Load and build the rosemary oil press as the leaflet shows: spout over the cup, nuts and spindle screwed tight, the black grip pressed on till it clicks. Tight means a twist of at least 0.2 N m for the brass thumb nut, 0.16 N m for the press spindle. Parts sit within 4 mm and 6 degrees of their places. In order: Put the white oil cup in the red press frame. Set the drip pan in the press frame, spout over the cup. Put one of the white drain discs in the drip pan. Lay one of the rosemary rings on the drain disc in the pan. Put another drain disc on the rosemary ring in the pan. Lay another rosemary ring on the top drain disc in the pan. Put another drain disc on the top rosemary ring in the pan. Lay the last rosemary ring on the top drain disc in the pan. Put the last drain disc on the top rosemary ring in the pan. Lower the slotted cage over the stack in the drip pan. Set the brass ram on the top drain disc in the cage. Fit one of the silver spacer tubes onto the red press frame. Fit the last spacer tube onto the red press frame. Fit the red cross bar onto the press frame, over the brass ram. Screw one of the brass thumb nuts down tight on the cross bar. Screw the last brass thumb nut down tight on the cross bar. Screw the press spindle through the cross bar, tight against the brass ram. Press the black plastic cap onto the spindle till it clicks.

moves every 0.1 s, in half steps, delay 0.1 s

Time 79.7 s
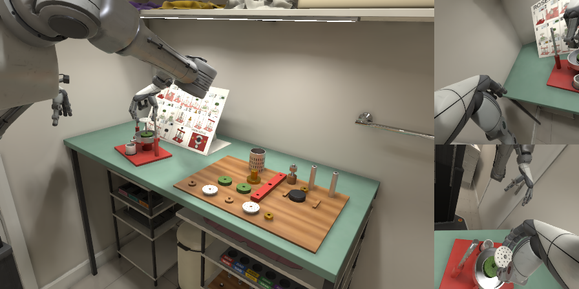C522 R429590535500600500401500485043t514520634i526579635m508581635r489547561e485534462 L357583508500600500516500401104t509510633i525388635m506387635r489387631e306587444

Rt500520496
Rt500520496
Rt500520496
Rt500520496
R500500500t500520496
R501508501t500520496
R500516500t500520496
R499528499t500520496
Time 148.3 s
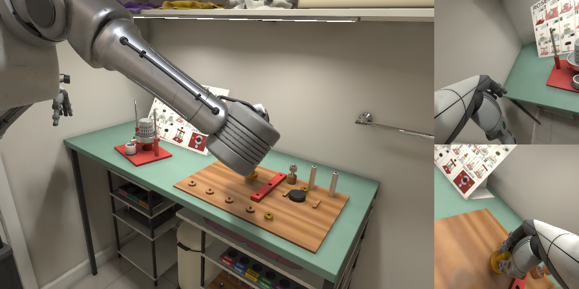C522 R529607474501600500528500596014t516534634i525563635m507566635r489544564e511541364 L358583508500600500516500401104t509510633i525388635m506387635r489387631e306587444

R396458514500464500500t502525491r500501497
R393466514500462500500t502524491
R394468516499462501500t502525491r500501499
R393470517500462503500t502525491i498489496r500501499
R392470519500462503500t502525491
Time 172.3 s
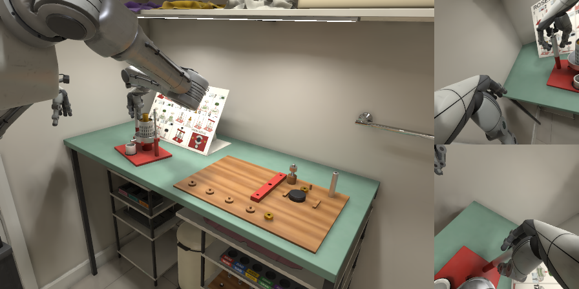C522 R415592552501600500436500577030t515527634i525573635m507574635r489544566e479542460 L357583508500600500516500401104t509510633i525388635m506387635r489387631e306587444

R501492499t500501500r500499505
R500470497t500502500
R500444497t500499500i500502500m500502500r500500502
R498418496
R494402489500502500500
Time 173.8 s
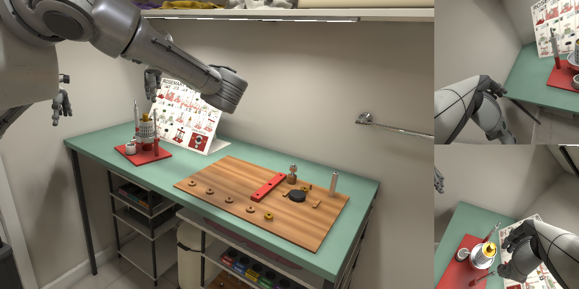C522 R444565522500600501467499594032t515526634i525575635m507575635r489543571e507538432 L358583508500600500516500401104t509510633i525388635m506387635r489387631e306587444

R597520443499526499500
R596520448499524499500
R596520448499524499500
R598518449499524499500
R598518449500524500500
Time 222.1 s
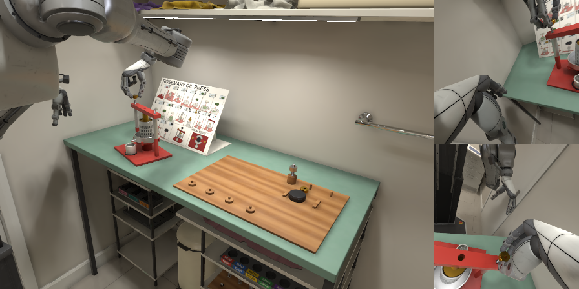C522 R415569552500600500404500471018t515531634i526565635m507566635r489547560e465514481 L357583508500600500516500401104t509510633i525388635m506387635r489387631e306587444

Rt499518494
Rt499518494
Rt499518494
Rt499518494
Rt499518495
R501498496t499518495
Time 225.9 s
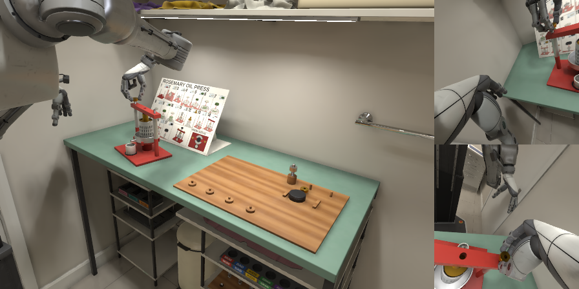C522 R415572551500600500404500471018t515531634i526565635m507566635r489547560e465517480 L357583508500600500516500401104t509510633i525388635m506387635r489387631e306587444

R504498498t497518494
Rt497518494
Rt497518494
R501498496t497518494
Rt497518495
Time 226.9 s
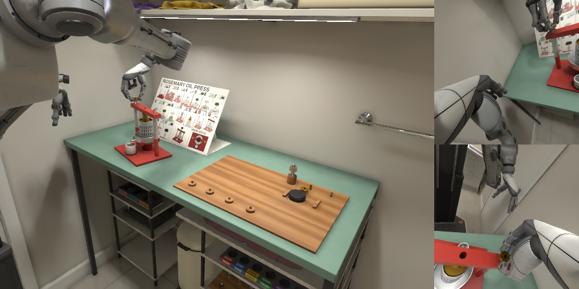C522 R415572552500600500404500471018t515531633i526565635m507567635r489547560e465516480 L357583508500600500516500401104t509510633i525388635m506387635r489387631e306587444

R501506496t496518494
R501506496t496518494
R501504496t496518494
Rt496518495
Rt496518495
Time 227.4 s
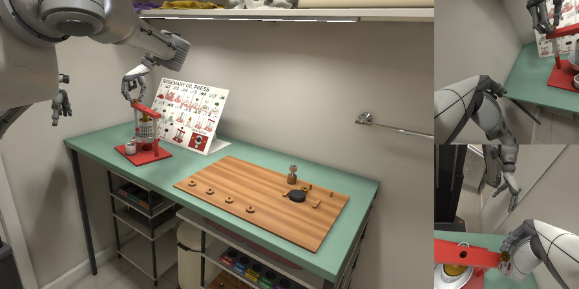C522 R415573552500600500404500471018t515532634i526565635m507567635r489547560e464517480 L357583508500600500516500401104t509510633i525388635m506387635r489387631e306587444

Rt496518495m500491496
Rt496518494
R503498497500506500500t496519494m500490496
R501498499500544500500t496520494i498490497
R501498499501586499500t496521494
R504498498503608500500t496521493
R504500498501612501500t496520493
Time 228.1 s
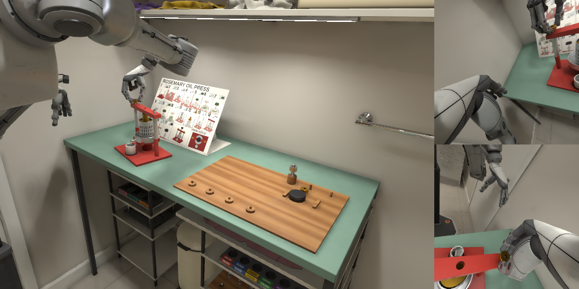C522 R415573552502600500401502512018t516532634i526565635m508567635r489547560e478524472 L357583508500600500516500401104t509510633i525388635m506387635r489387631e306587444

R501500499501612501500t496519493i497489496m499488495
R500500500501610501500t496519494
R499500499503612500500t496519494
R500500497503612500500t496520493m499489495
R500498497504612498500t496520493
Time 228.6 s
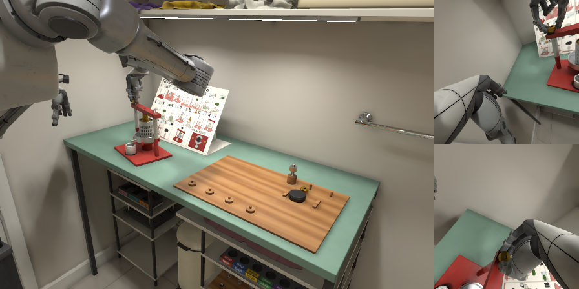C522 R415573552500600499459501591018t516532634i525565635m507567635r489547560e480538462 L357583508500600500516499401104t509510633i525388635m506387635r489387631e306587444

R500498497503604497500t497515496i499492498m499492497
R500498497501562499500t499505499i500497499m500497499
R501496496500512497500t500499500i500501500m500501500
R504496496500456497500
R504494496500414500500t500499500i499501500
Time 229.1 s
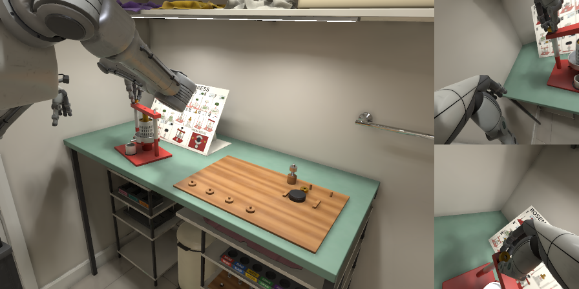C522 R414573552500600500509500600020t515531634i526567635m507569635r489547560e473543463 L357583508500600500516500401104t509510633i525388635m506387635r489387631e307587444

R504494496500394500500i500501500m500501500
R503492497500390503500t500498500i500501500m500502500
R500494497500390503500t500499500i500500499m500503500
R501494499500392503500
R503494500499392501500t500501500m500501500
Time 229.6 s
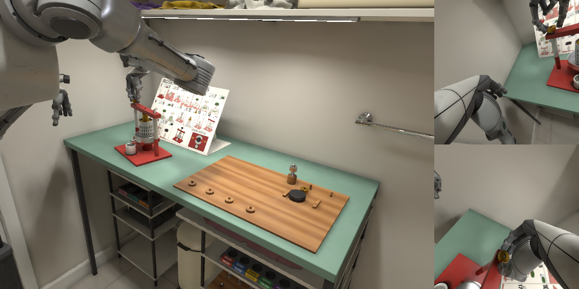C522 R415573552502600500423501564025t515529634i525569635m507571635r489547560e484526467 L358583508500600500516500401104t509510633i525388635m506387635r489387631e306587444

R500494500499390501500m500499500
R499496499499388504500
R497498497499398504500t500501500i500499500m500498500r500497511
R496498496499438501500i501500500m500499500
R497498494497488500500t500505499i500497499m500497499r500498508
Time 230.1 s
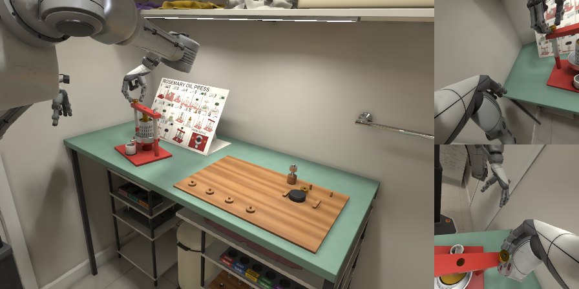C522 R415573552499600501403500476024t515530634i525571635m507570635r490544566e466516480 L357583508500600500516500401104t509510633i525388635m506387635r489387631e306587444

R501498496499546499500t501513497i499493499m499494498r500500499
R504500496501588499500t502521494i498490497m499490496
R504500493500608500500t502521493i498490497r500500497
R501500493501612501500t501519494i498489497m500492497r500500497
R497500494501612501500t501516495r500500497
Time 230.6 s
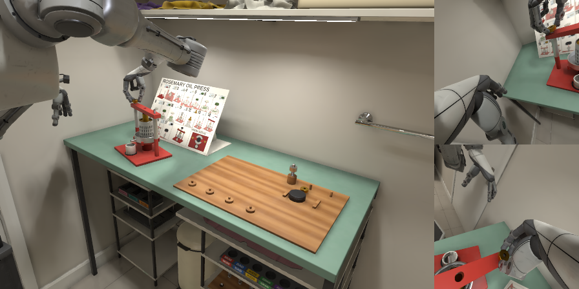C522 R415573553502600499403502526017t516535633i525569635m506566634r489544568e479521472 L358583508500600500516500401104t509510633i525388635m506387635r489387631e306587444

R496498493503612503500t501515496m500493498r500500497e513562460
R494500495503610500500t500514496i499491497m500494498r500501497e479574472
R494500495503610500500t500511497i500493498m500496499r500501497
R494500497503612500500t500509498i500495499m500498499r500501497
R494498497501604499500t499507498i499496499
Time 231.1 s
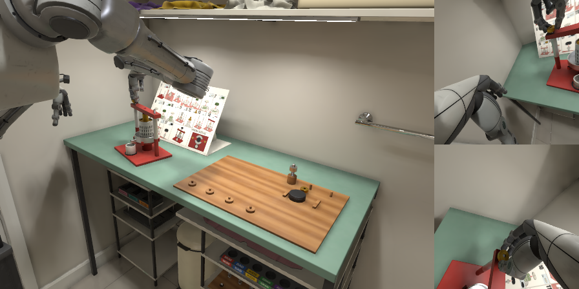C522 R416573552500600499481501598017t516534634i526569635m507566635r489545562e477539463 L358583508500600500516500401104t509510633i525388635m506387635r489387631e306587444

R494498497501568499500t499506498i499497499m500499499r499501499
Rt499504499m500499500
Rt499504499m500499500r500501501
R497498497500500497500t500507498i500496499
Rt500509498m500498499
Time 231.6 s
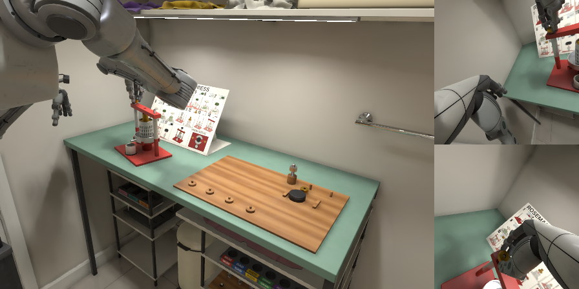C522 R415573552500600500521500598019t516532634i525568635m507567635r489546561e470543465 L358583508500600500516500401104t509510633i525388635m506387635r489387631e306587444

Rt500509498i499495499m500497499r500500499
R496498499t500507498i499496499m500498499
R496498499500496500500t500502500i500499500m500499500r500500499
R496498499500484500500t500499500i500501500m500501500r500500501
R497496497500448500500e545476493
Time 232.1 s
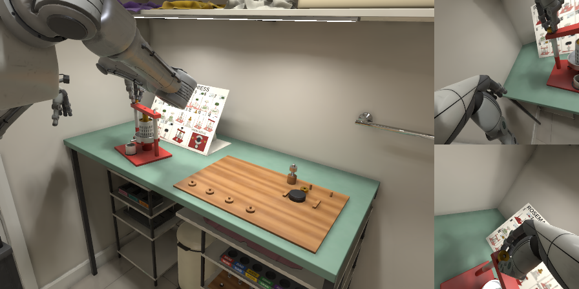C522 R415573552500600500521500598019t516532634i525568635m507567635r489546561e470543465 L358583508500600500516500401104t509510633i525388635m506387635r489387631e306587444

R497494497499412501500t500499500i500501500m500501500
R501494496500394503500i500501500m500501500
R503492497500390503500t500499500i500502500m500501500
R503492497500390503500i500501500
R501494499500390503500
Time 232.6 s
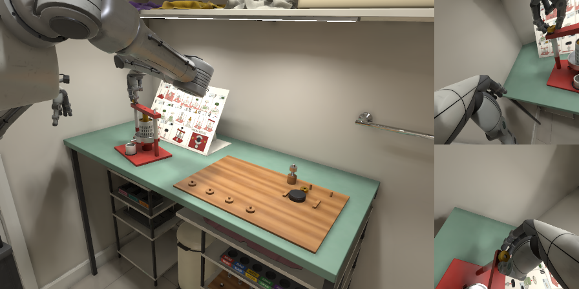C522 R415573552502600500440502580023t515530634i526571635m507570635r489546562e485527465 L358583508500600500516500401104t509510633i525388635m506387635r489387631e306587444

R500496500499388504500
R500496500497388503500
R497496497497388503500
R496498496500396503500t500502500r500497510
R496498496500436503500t500503500i500498500r500497509
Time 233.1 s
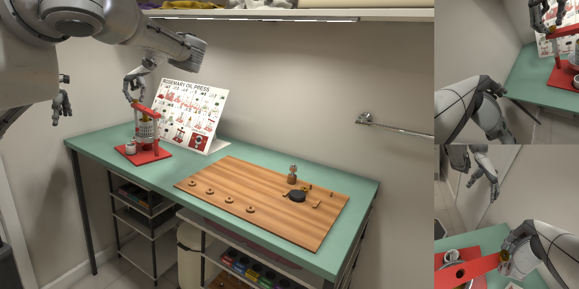C522 R415573552501600501400501491024t515530634i526572636m507570635r489546562e470515479 L357583508500600500516500401104t509510633i525388635m506387635r489387631e306587444

R498498496497488500500t501510498i499495499m500496499r500499506
R503500494499546499500t501517495i499491498m500492497r500501498
R504500496499588499500t502520493i499491497m500491496r500500497
R504498493500604500500t501517495m500494498r500500497
R501498493501608501500t501514496r500500497
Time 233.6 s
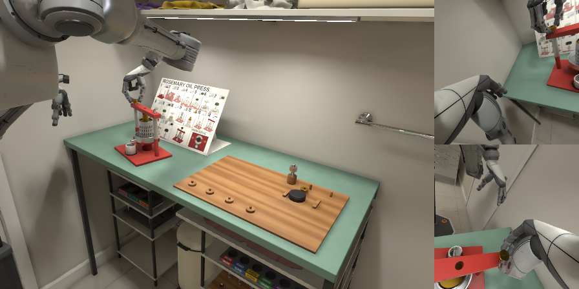C522 R415574553501600499401501516017t516535633i526570635m507566634r489544568e480519472 L358583508500600500516499401104t509510633i525388635m506387635r489387631e306587444

R498498493501606501500t501513496i498490497r500500497
R496500493501606501500t500511497i498491498m500495498r500501497
R494500495503606500500t500510497m500496498r500501497
R494498495503610500500t500510498i499492499m500496499r500501497
R496500496503612500500t500509497i499493498m500497499r500501497
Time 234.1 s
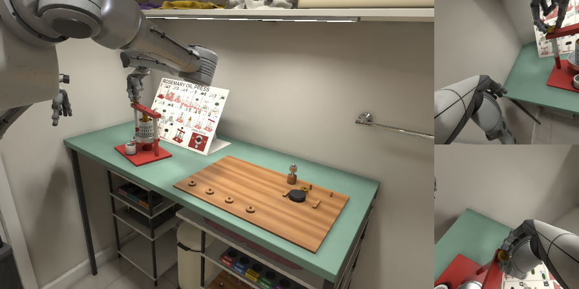C522 R415573552500600499458501591018t516534634i526569635m507566634r489545563e484531464 L358583508500600500516500401104t509510633i525388635m506387635r489387631e306587444

R494500497501608499500t500508498i499495498m500498499
R494498497503572497500t500503499i499498499m500499499r500500501
R496496499503522497500t500501500i500501500m500501500
R497496497500464497500t500500499
R500494497499418499500t500500499i500502500m500501500
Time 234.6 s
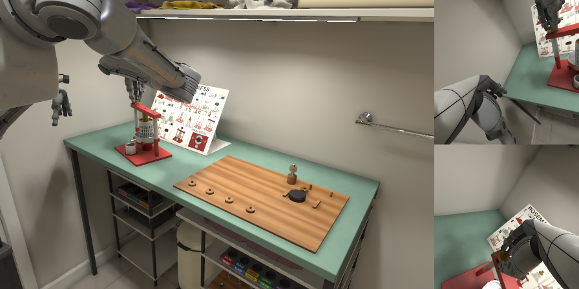C522 R415573552500600500515500599020t515532634i525570635m507567634r489545562e476538465 L357583508500600500516500401104t509510633i525388635m506387635r489387631e306587444

R500494497500394500500i500502500m500501500
R500492497500390503500t500499500i500502500
R501492499500390503500m500501499
R503494500500394503500m500500499
R503496500500396503500
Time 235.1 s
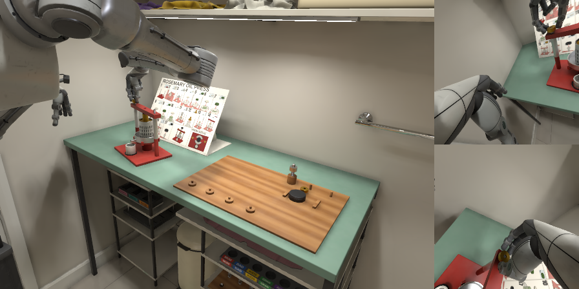C522 R415573552502600500428501569024t515531633i526572635m507570634r489545562e487521467 L357583508500600500516500401104t509510633i525388635m506387635r489387631e306587444

R500496500497394503500
R499496499497392503500
R496496496499390501500t500498501m500502501r500499503
R494498495499420501500t500502501i500497500r500498509
Rt500501500i500499500m500501501
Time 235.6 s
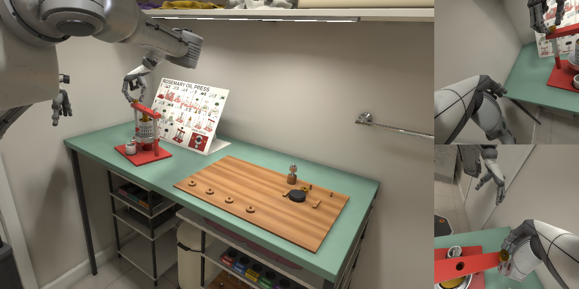C522 R415573553500600501402500481026t515530634i526573635m507571634r489544564e468513480 L357583508500600500516500401104t509510633i525388635m506387635r489387631e306587444

R503500494497524500500t501510498i499495499m500496499r500500503
R504500496499574499500t502518494i499492497m500491497r500500497
R505500494501602499500t502523493i499490497m500490496r500500497e597516446
R501498493501608501500t501519493i499490497r500500497e586518444
R497500492501606501500t501518494i498488497m499493498r500500497e555546447
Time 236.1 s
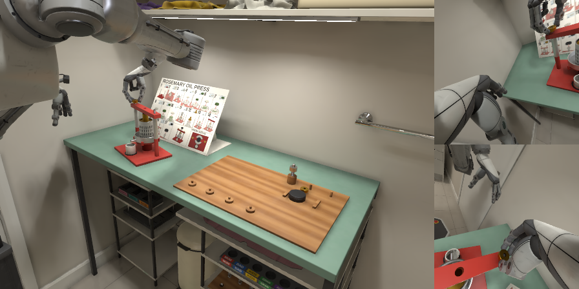C522 R415574553502600500402502518017t516535633i526570635m507567634r489543568e479516474 L358583508500600500516499401104t509510633i525388635m506387635r489387631e306587444

R496500493501604501500t501517494e524568454
R494498495503608503500t501517494r500501497e499576466
R494498495503610500500t501517495i498489497m500494498r500501497e473574480
R494498497503612500500t501515495i499490497m500496498r500501497e448568497
R494500497501612499500t500514496i499491498
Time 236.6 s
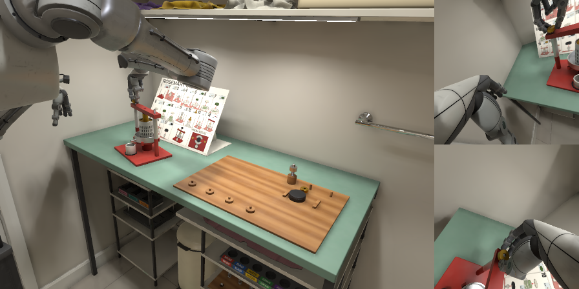C522 R416573552500600499460501592017t516535633i526570635m506566634r489544563e484531464 L358583508500600500516500401104t509510633i525388635m506387635r489387631e306587444

R494498497501592499500t500512496i499493498m500498499r500501498
R494498500503548497500t500511496
Rt500510497i499494498m501499500r500502499
R497498497501502499500t500511497
Rt500515496i499493498m500497499
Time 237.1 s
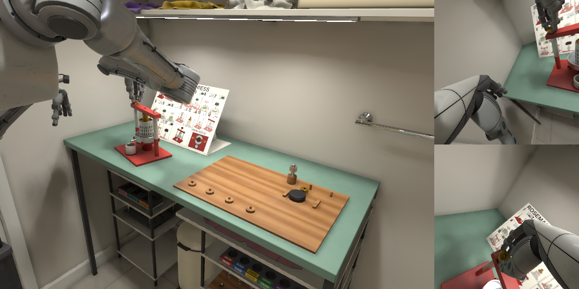C522 R415574552500600500521500598018t516533633i526569635m506566634r489546561e473540466 L357583508500600500516500401104t509510633i525388635m506387635r489387631e306587444

Rt500515496
R496498499500498500500t500508498i499496499m500498499
R497496500500494500500t500501500i500499500m501500500
R497496500500474500500t500499500i500501500m500501500
R496496499500434500500t500499500
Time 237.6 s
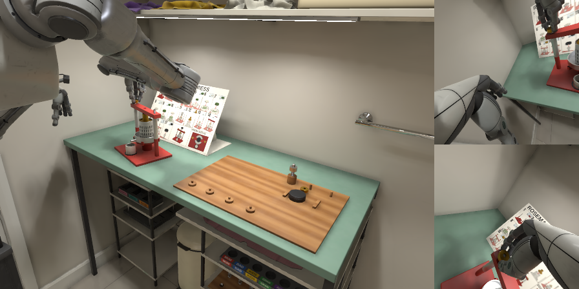C522 R415573552500600500517500598019t516532634i526570635m507567634r489547560e474539465 L358583508500600500516500401104t509510633i525388635m506387635r489387631e306587444

R497494497499402501500i500501500m500501500
R501492496499390501500t500500499m500501500e565430498
R503492497500390503500m501500500
R504494498500394503500
R503494500500394503500
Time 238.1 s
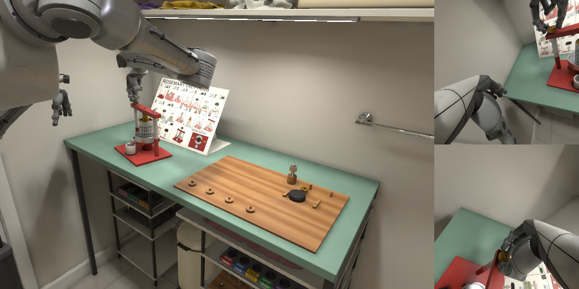C522 R415573552502600500433501574022t515531633i526571635m507570635r489547560e487522467 L358583508500600500516500401104t509510633i525388635m506387635r489387631e306587444

R500496500499394504500m500499499
R499496499497394503500
R497498497499392501500
R496498496499404501500t500499501m500502501r500497511
R496500493499446501500t500501501i499500500
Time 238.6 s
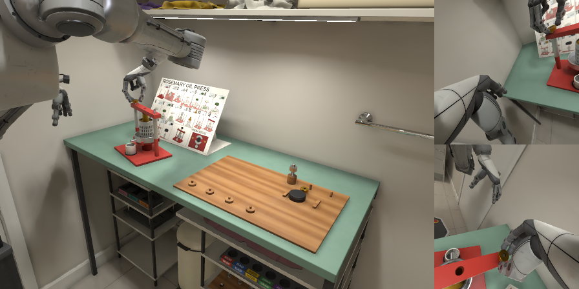C522 R415573553500600501401500487023t515531633i526572635m507569634r489547561e469513480 L357583508500600500516500401104t509510633i525388635m506387635r489387631e306587444

R498500493497500500500t500502501
R505500494499556499500t500503500i500498500m500499500r500500502
R507500496499592499500t501510497i500494499m500495498r500500498
R504500493500606500500t501517494i499491497m499491497r500500497
R498500493501608501500t502520493i498488496m499490496r500500497e566534447
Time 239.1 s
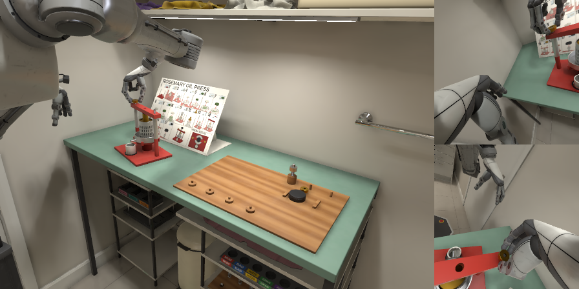C522 R415574552501600500400501509020t516533634i526571635m507570635r489544571e477516475 L357583508500600500516500401104t509510633i525388635m506387635r489387631e306587444

R497498494501606501500t501518494r500500497e538556451
R496498496501606501500t501518494m500492497r500500497
R496498496503608500500t501518494r500500497
R494498497503610500500t501519494i499489497m500493498r500501497
R494498497503610500500t501518494r500501497
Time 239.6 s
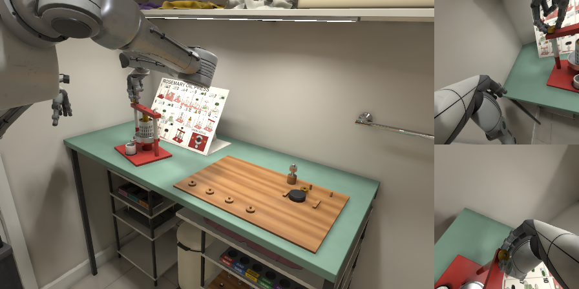C522 R415574552501600499453502588017t516535633i525569635m506567634r489544566e485529464 L358583508500600500516500401104t509510633i525388635m506387635r489387631e306587444

R496496499503604497500t501514496i499492498m500495498r500500498
R496496499503564497500t500505499i499498499m500498499r500499501
R496496499501512499500t500500499i499501500m500501500r500499502
R499494499501454499500t500500499
R499494499500412500500i500501500m500501500
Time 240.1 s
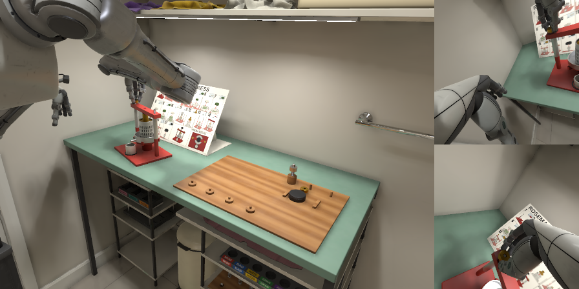C522 R415574552500600500513500599020t516532634i525570635m506568634r489544564e476538465 L357583508500600500516500401104t509510633i525388635m506387635r489387631e306587444

R501492499500392500500t500501500i500501500
R503492497501390501500m500500499
R503494497500392503500
R503494500499394501500i500499500
R501494501499394501500
